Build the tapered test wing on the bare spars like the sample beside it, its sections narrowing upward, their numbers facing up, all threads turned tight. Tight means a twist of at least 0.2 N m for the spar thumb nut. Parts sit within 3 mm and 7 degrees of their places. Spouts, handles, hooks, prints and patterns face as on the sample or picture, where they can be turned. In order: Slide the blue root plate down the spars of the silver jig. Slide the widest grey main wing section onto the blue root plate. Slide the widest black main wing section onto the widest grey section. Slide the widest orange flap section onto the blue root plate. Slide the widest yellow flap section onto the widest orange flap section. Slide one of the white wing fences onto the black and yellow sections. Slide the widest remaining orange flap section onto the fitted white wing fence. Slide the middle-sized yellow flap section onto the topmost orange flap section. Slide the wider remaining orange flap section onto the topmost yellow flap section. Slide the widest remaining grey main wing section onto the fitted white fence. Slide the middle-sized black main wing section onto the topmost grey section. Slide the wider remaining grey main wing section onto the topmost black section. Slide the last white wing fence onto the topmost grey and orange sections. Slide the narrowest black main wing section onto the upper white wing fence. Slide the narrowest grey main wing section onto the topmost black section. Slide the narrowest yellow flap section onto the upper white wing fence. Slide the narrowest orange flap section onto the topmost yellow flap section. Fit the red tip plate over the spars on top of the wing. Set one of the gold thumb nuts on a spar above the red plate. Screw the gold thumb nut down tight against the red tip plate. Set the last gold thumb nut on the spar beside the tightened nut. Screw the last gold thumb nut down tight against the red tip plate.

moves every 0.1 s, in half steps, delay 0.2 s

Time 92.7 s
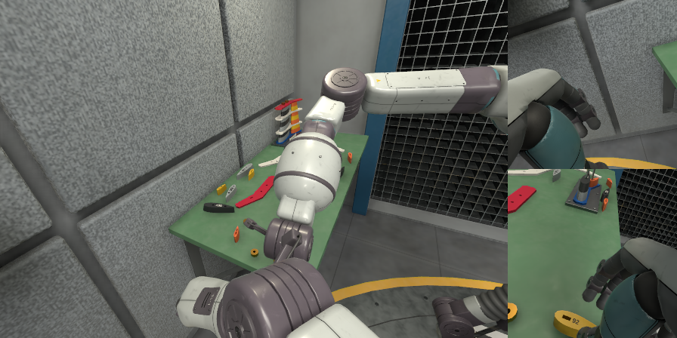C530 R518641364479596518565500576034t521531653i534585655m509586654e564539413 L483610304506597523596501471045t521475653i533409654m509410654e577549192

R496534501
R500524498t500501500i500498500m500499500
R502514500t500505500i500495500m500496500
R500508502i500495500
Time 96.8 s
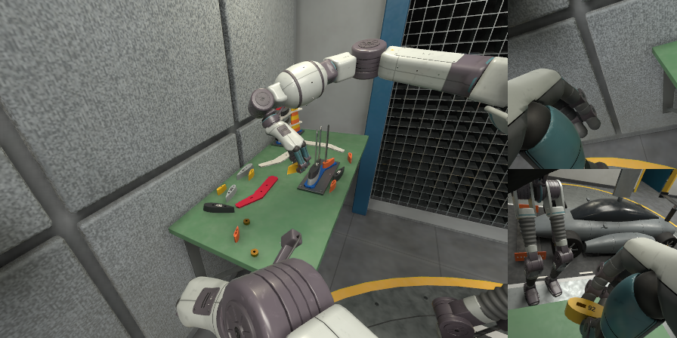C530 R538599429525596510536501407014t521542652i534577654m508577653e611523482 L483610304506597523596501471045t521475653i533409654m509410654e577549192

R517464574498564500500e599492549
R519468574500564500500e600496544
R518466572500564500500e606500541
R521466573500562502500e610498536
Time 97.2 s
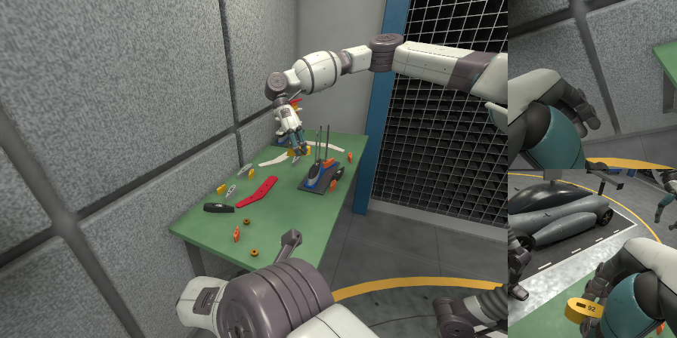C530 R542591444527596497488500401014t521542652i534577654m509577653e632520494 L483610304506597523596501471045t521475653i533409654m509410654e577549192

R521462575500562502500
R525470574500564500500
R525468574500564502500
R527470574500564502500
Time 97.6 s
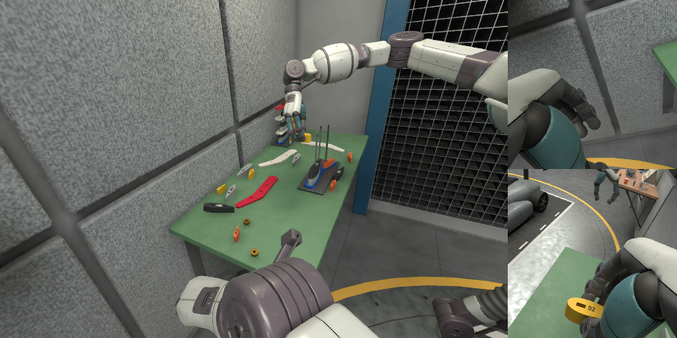C530 R546584459523596485443500418014t521542652i534577654m509577653e655520502 L483610304506597523596501471045t521475653i533409654m509410654e577549192

R529470573500564500500e601540513
R533472574500564500500e597542508
R538476577500564502500
R542478574500564502500
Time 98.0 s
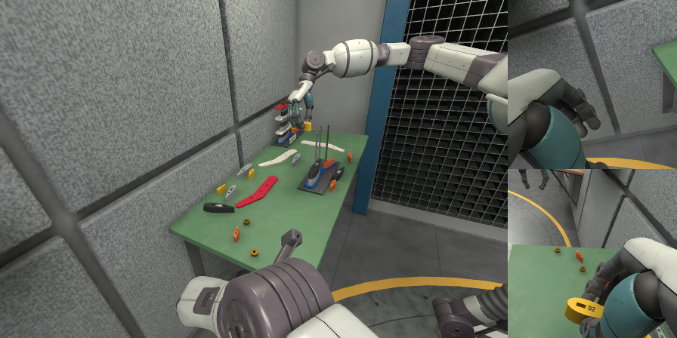C530 R552577475513596476411500454014t521542652i534577654m509577653e677526506 L483610304506597523596501471045t521475653i533409654m509410654e577549192

R548484572500564500500
R555490570502564500500
R563498568502564500500
R572510562502564500500
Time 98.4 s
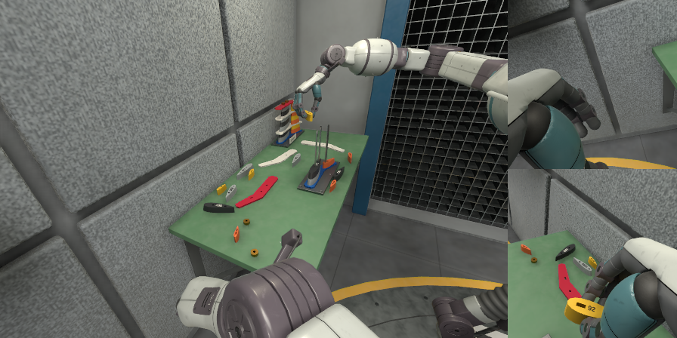C530 R560573491500596472400500500014t521542652i534577654m509577653e698535506 L484610304506597523596501471045t521475653i533409654m509410654e577549192

R578520554502562500500
R578526546502558500500
R574528539502554500500
R562526532501546498500
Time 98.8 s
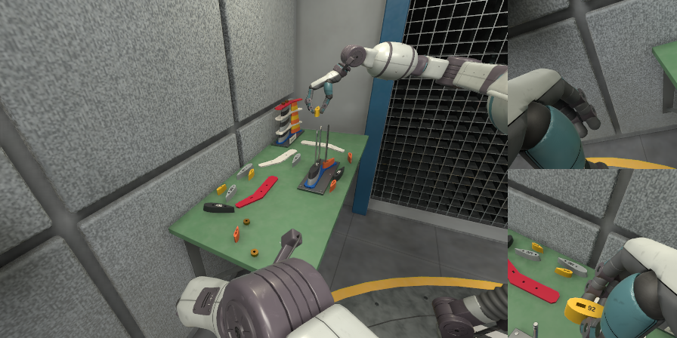C530 R574574504487596475411500546014t521542652i534577654m509577653e717548502 L483610304506597523596501471045t521475653i533409654m509410654e577549192

R550524526500536498500
R534522518500524498500
R521524509501516498500
R509516504501510498500
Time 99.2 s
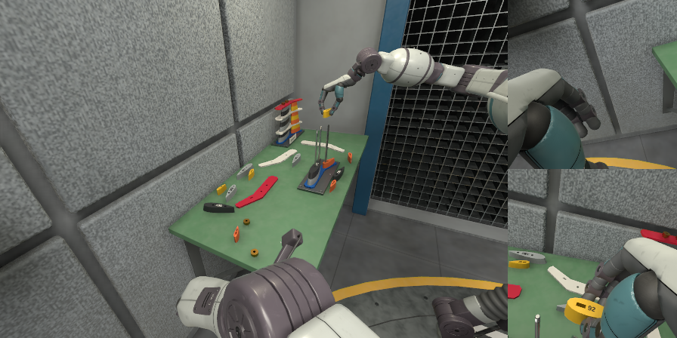C530 R588579512478596481433499574014t521542652i534577654m509577653e729555496 L484610304506597523596501471045t521475653i533409654m509410654e577549192

R504510501
hold
R500502500
hold
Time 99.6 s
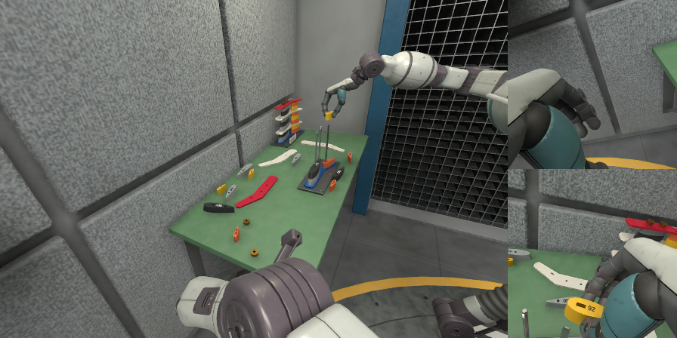C530 R591583513477596483439500579014t521542652i534577654m509577653e732556495 L483610304506597523596501471045t521475653i533409654m509410654e577549192

hold
hold
R501500496502504500500
R500502492502506500500t505531487m499487495
R499502490502506500500
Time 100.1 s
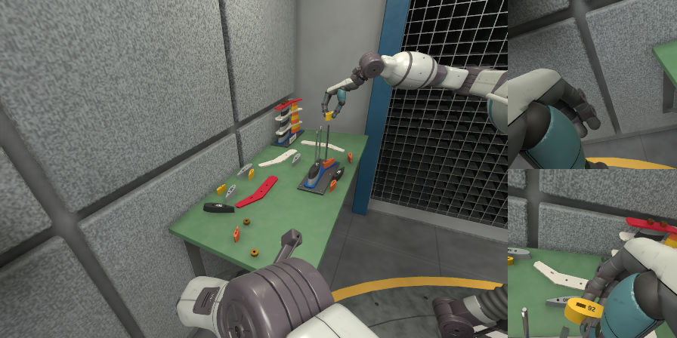C530 R591583514478596483439500579014t521542652i534577654m509577653e731556495 L483610304506597523596501471045t521475653i533409654m509410654e577549192

R500502492501506498500
R502502491501506498500
R502502491502506500500
R499502490502506500500
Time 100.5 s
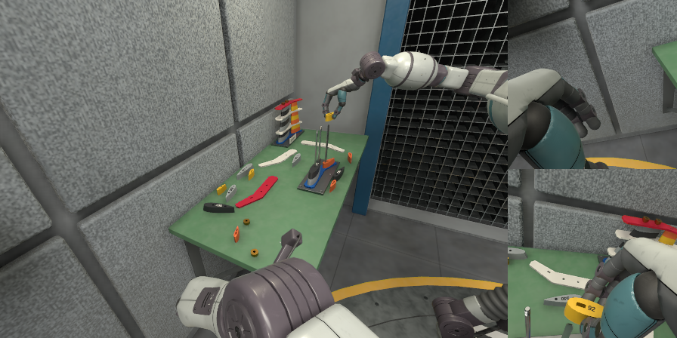C530 R591584512478596486443499582014t522542652i534577654m509577654e731556496 L483610304506597523596501471045t521475653i533409654m509410654e577549192

R499502490501506498500
R500504494
R500508498e502508500
R500510500
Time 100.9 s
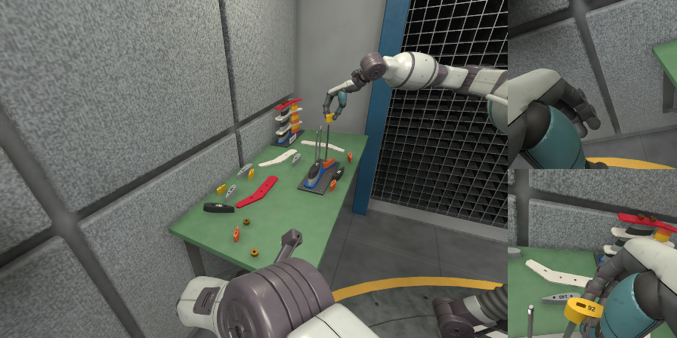C530 R591584510478597488447499585014t522542652i534577654m509577654e730555496 L483610304506597523596501471045t521475653i533409654m509410654e577549192

R500510502
R500510500
R500510500
R500510500
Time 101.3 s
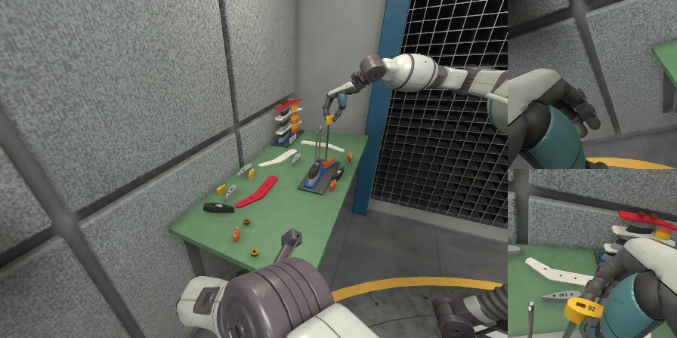C530 R591586510478597488447499585014t522542652i534577654m509577654e730556496 L483610304506597523596501471045t521475653i533409654m509410654e577549192

R500510500
R500510500
R500510500
R500510500
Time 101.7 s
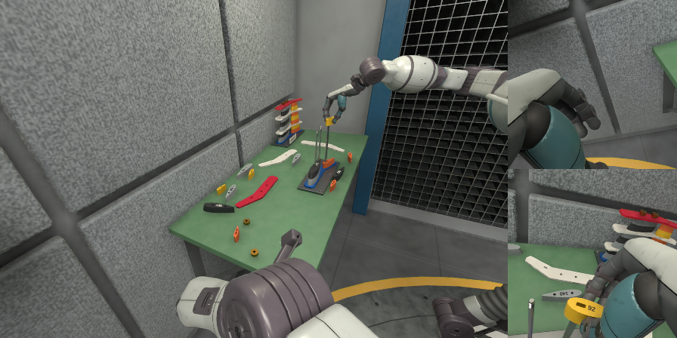C530 R591589510479597488447499585014t522542652i534577654m509577654e731556496 L483610304506597523596501471045t521475653i533409654m509410654e577549192

R500510500
R502510500
R502510500
hold
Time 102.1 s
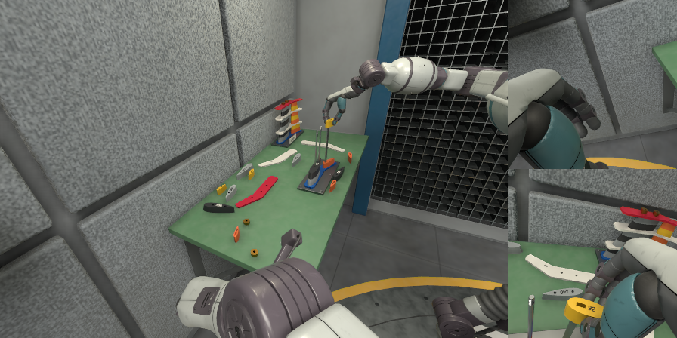C530 R591591510478597488447499585014t522542652i534577654m509577654e731556495 L483610304506597523596501471045t521475653i533409654m509410654e577549192

hold
hold
R500510500
R500526500
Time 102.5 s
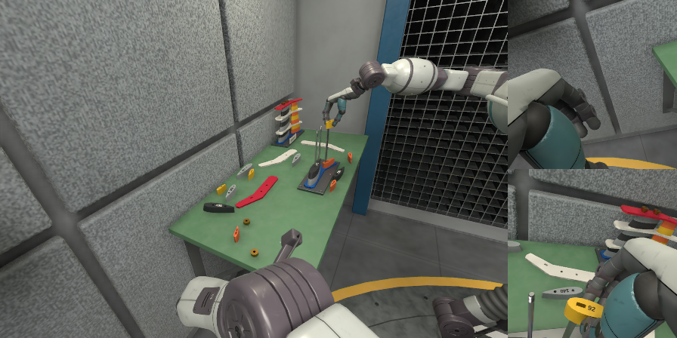C530 R591592510478597488447499585014t522542652i534577654m509577654e732556495 L483610304506597523596501471045t521475653i533409654m509410654e577549192

R500550500e505508497
R500570500e507510496
R499580502e503506497
R500582502
